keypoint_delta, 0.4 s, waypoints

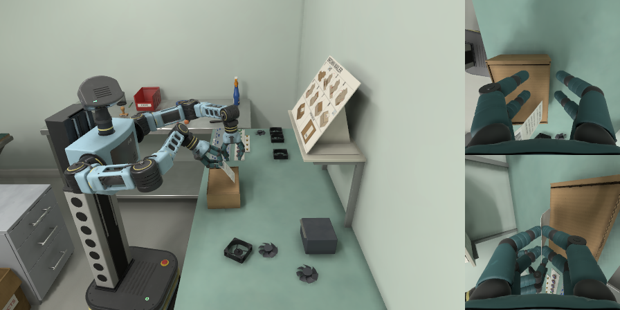R -78 711 1196, 74 67 1, -67 74 -1, 0, tips 18 -6 131, 19 5 131, -19 4 130, -19 -7 130. L -15 744 1309, 5 100 0, 100 -5 1, 40, tips 19 28 131, 19 -28 131, -19 -28 132, -19 28 131. Base. Camera 1698, -1 49 87, 100 3 0

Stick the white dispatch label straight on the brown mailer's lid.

R505508494500499503500499503t500511495i500485493m500488494r500514492 L497503495473502501528499501t500486500i500513500m500514500r500487500 B500500500
